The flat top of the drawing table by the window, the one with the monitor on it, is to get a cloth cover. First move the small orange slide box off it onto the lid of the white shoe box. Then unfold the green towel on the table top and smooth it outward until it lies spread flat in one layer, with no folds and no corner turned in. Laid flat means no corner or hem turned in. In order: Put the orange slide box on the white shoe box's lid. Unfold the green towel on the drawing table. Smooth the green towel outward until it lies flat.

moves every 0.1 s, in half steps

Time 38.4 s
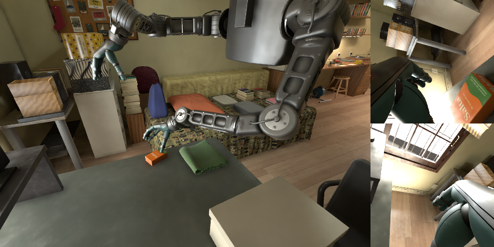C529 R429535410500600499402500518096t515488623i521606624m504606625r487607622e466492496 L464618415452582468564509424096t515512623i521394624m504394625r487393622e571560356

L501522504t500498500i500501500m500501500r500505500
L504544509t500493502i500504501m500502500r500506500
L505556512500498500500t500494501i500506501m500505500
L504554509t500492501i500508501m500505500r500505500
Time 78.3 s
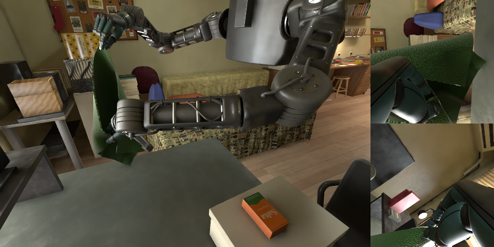C529 R435508397460577450502446416000t517542623i517553625m506545563r490543556e472513525 L438578364424564507491500400000t514457622i518446624m504443625r487448622e558531331

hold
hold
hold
R498500500510494511500 L511482480491498502500
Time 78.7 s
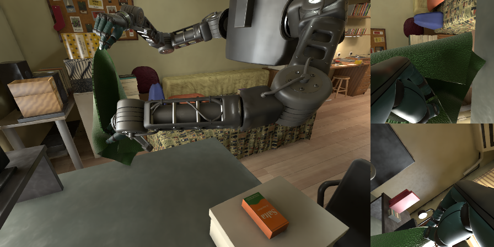C529 R435508397460577450503447415000t517542623i517553625m506545563r490543556e472513525 L439578364424564507491500400000t514457622i518446624m504443625r487448622e558531331

R496500501519490521500 L524462463483498504500
R496498499522488526500e490470491 L531452450478498505500e539460452
R496500499522488526500 L533454452478498505500
R493500502522488526500 L532456454479498503500
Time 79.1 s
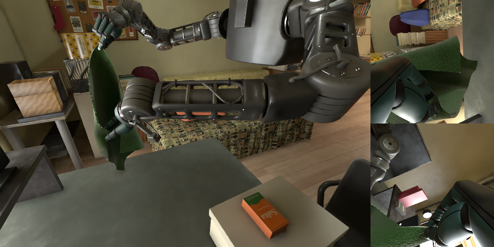C529 R434508398449576459519463409000t516542623i517553625m506545563r490543556e470508523 L445568354421562495493483402000t514457622i518445624m504443625r487448622e566524322

R494500500522488526500 L530456456479498503500
R490500500524488527500 L523450456478498505500
R488502499524488527500 L519448457478498505500
R486502499524488527500 L513444458477498502500
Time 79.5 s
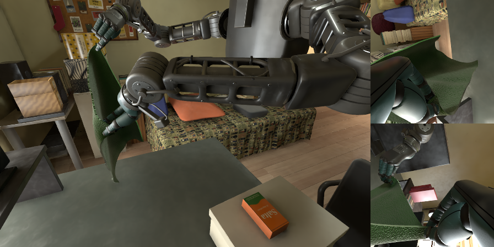C529 R431508398438571466533484407000t516543623i517553625m506545563r490543556e469504520 L450557344420558484495468406000t514457622i518445624m504443625r487448622e572517316

R484504500522488526500 L508444461477498502500
R480504499522488526500 L499440463478498505500e505462487
R480504499523486524500 L497438464478498505500e500464490
R476506498524488527500 L493436463479498503500e498466493
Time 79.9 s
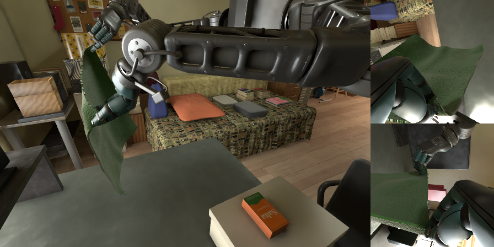C529 R426509398429564471543507410000t515543623i517552624m506545563r490543556e468500516 L450544335418552474498452412000t514457622i518446624m504443625r487448622e574510313

R474510498524488527500 L492440465479498503500e495468495
R474514498522488526500 L489446468478498505500
R472516497522488526500t504526487 L487454470478498505500
R470520497522488526500 L480462474478498505500r500501499
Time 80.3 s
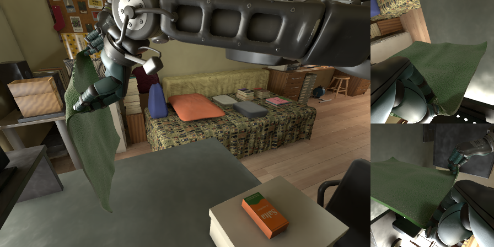C529 R420512397419553475547531417000t515543623i517553625m506545563r490543556e467498513 L447533329417544466500439421000t514457622i518446624m504443625r487447623e572504312

R468524494522488526500 L475472477477498502500
R468530496524488527500 L472478481477498502500
R466532496524488527500 L469484482478498505500
R466534496522488526500i505473485 L469488482478498505500
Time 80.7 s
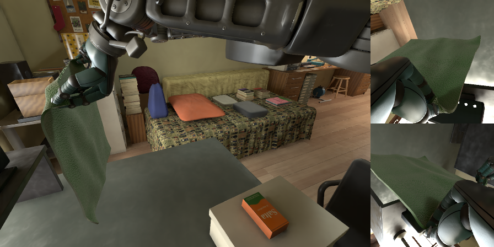C529 R413517396412541475546553428000t514544623i517553625m506545563r490543556e466498509 L441529324416536458503427432000t514457622i518446624m504443625r487446622e567501314

R464536495522488526500 L469490482478498505500
R462536495522488526500 L468492482478496505500
R463536493524488527500 L468500482478496505500r501507497
R463536493524488527500 L466506481478498505500
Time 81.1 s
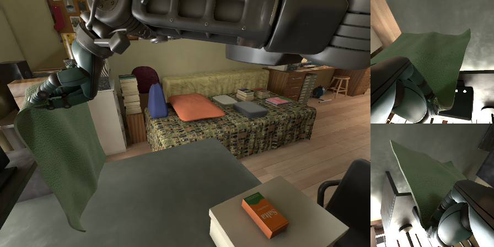C529 R405524394408528472539572443000t513544623i517553625m506545563r490543556e466498504 L433527321416525452507417445000t514457622i518446624m504443625r487445623e562500317

R463534493522488526500e498498475 L466512481476498504500
R461534492522488528500e500500477 L466518481476498504500
R459534492524488529500e500502473 L464524479478496505500
R459536490524490527500 L464530479478496505500
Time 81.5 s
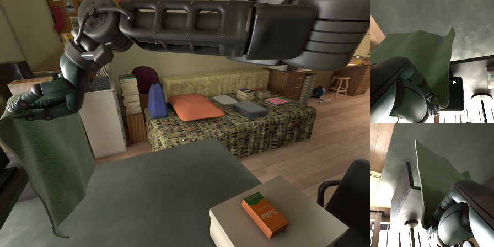C529 R397531391407515467528587460000t513544623i517553625m506545563r490543556e466499499 L426531317416514447510409460000t514457622i518446624m504443625r486446622e555501321

R461536490523490524500 L466534479479496503500
R472542497521490522500 L477542484483498502500
R487550503519492515500 L492550490488498499500
R512564511514496503500 L517564498495498495500
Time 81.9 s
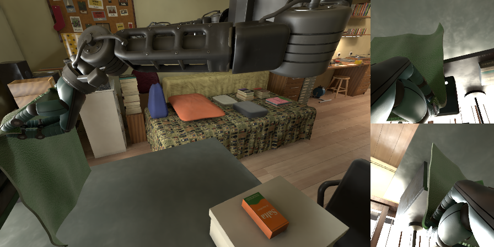C529 R393540390408507461518595474000t513544623i517553625m506545563r490543556e466501494 L422540315416508446510405471000t514457622i518446624m504443625r486446622e551505325

R532572518509500496500 L537570507502500492500
R549570527508500492500 L554572514505500489500r502506498e534516480
R559566529509500488500 L562566517505500487500
R560562532509500488500 L565562518505500487500
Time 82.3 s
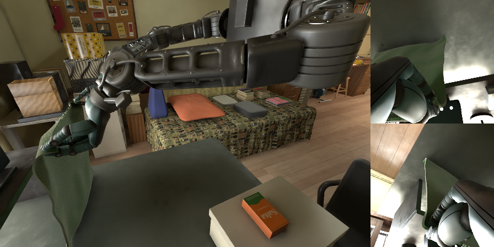C529 R404554394409515461525595480000t513544623i517552624m506545563r490543556e467505498 L432554319417516447502405468000t514457622i518446624m504443625r487446622e556509322

R564564533509500488500 L569562519503500486500i502515494
R566564533511500488500 L573564522503502486500
R568566533511500488500 L573564522506502485500
R568566532511500488500e503514519 L573566520506500485500
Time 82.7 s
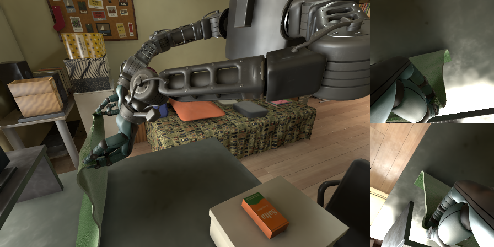C529 R418568400412525460532594487000t513543623i517552624m506545563r490543556e468510503 L447568325417525449493406466000t515457623i519446624m504443625r487446622e565512318

R570568534512500486500 L573568522506500485500
R568566533512500486500 L573570522504502483500
R570568534511498488500 L573568522504502483500
R570568532511498488500 L573568522506502485500
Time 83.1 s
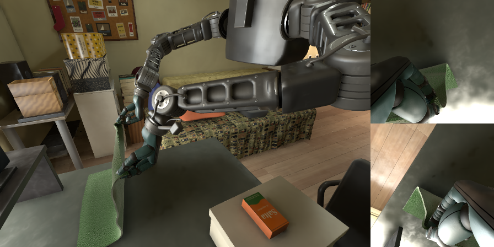C529 R433582405415535460540592495000t513543623i517552624m506545563r490543556e469514506 L461582330420535452481409464000t515457623i519446624m504443625r487447622e572515316

R568568533512498486500 L575568523506502485500
R566568533512498486500 L573566522504502484500e526508494
R566568533511498488500 L571568522504502484500
R566568531511498490500 L569568521503502486500
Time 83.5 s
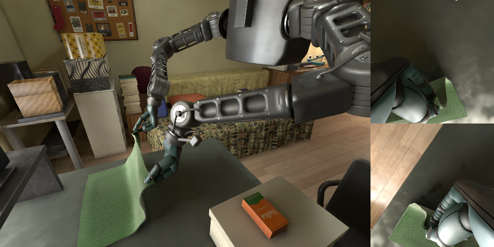C529 R447596411419544461547588502000t513543623i517552624m506545563r490543556e471519508 L476596336423544455471412462000t515457623i519446624m504443625r488447622e578518314

R566568531513498491500 L569568521504504484500
R566566531513498489500 L569566521504504484500
R565566529511498488500 L568566523504502484500
R567568529511496488500 L568568523503502486500
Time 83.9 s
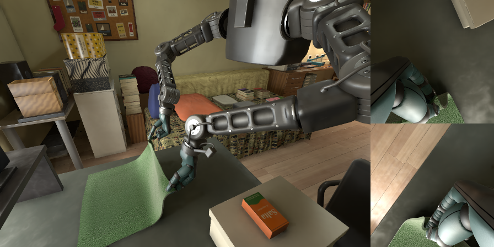C529 R461610416424553462553584510000t513543623i517552624m506545563r490543556e473525508 L490610341426553458461416462000t515457623i519446624m504443625r488448622e582522315

R565566529511496490500 L568568525503504486500
R561562528511498490500e510522492 L565564522504504484500
R558558525509498488500 L559558521504504484500i500516493
R550552521509498490500 L551552519505502489500
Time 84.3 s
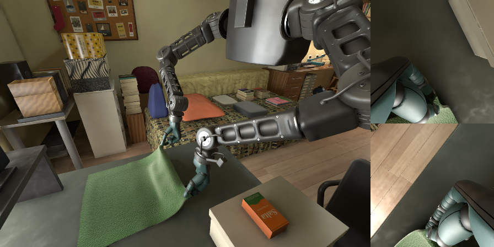C529 R473623421429561464559579518000t512543623i517552624m506545563r490543556e476530506 L502623345430561462452421462000t514457622i518446624m504443625r488450621e585526316

R547548520509498490500 L547550518505502489500
R541544517506498491500 L544546515503502488500
R535540515506498491500 L536540513502502490500
R522524510 L522524510501502494500
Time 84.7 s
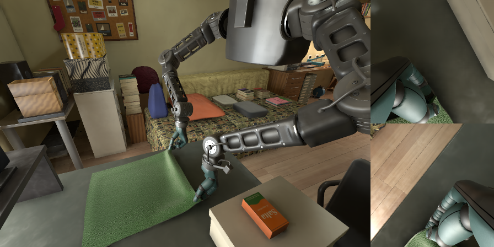C529 R482633425434567466563574523000t512543623i517552624m506545563r490543556e478535505 L511633349434566464446425461000t514457622i518446624m504443625r488450621e586529317

hold
L500500500
hold
R500500500
hold
R500502500 L500502500t504478489i502514494
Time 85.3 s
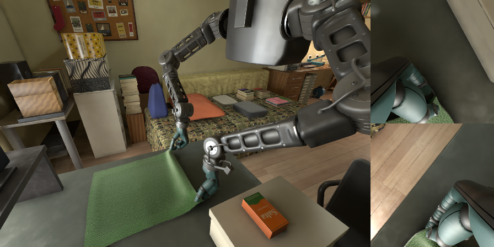C529 R482633425434567466563574522000t512543623i517552624m506545563r490543556e479536505 L511633349434567464446426461000t514457622i518446624m504443625r488450621e586529317

R507510504 L504510501t503485493i502510496m500506497r500501499
R513516505t506525487i505474486 L508516502t502487495i502509497m500505498
R511512505t505518492i504481491m500500502r500499502 L506512501t501492497i501506498m500504499r500499500
R506504501t504504499i501495498m500500504r500497506 L502504500t501500500i501501500m500501500r500495501
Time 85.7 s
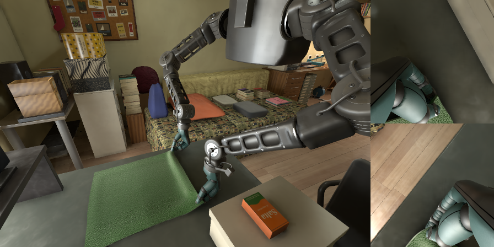C529 R484635426434567466563574522000t512543623i517552624m506545563r490543556e479537505 L513635349435567464446426461000t515458623i521445625m504443625r488449621e586530318

Rt503494501i499505501m500498508r500499507 Lt500506501i500497500m500499500r500492501
Rt503492501i499507501m500499509r500500507 Lt500507501i500497500r500493500
Rt505493502r500499505 Lt499506502i500498500m500499500
Rt503493501i499506500m500500502 Lt500506501i500496500m500496500r500496500
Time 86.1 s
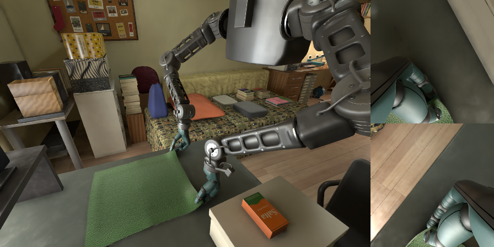C529 R484635426434567466563574523000t515536624i516558625m507543573r490541564e480537505 L512635349435567464446426461007t515465624i521442625m504442625r488441621e586530318

Rt501496500i500503500m500500501 L500498500t500503500
R500498500t500499500i500502500
hold
Rt499498500i499503500 L502500500t500503500i500497500m500497500r500497500
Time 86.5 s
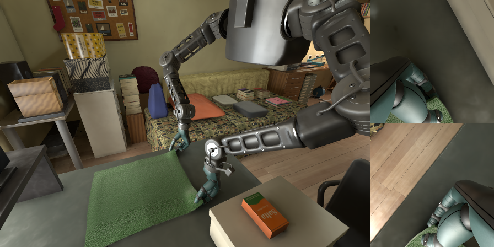C529 R484635426434567466563574522005t516532625i516561625m507543574r490540566e479537505 L513635349435567464446426461014t515467624i521439625m504439625r488438622e586530318

R505498503 L505498503
R513498507t499495500i499505500 L513498507t500505500i500496500m500496500r500495500
R520496511 L520496511t500503500
R526494513t500495500i500505500 L527494515t500505500i500495500m500495500r500495500
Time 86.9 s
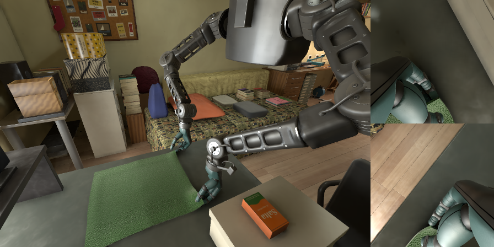C529 R486634427434567466563574522011t515528625i515565625m507543574r490540566e480537506 L515634350435567464446426461022t515472624i521435625m504435625r488434622e588530317

R531490516 L529490517
R531482516t500495500i500505500 L529480517t500505500i500495500m500495500r500495500
R522454512t500495500i500505500 L520454511t500505500i500495500m500495500r500495500
R511432505 L511434505
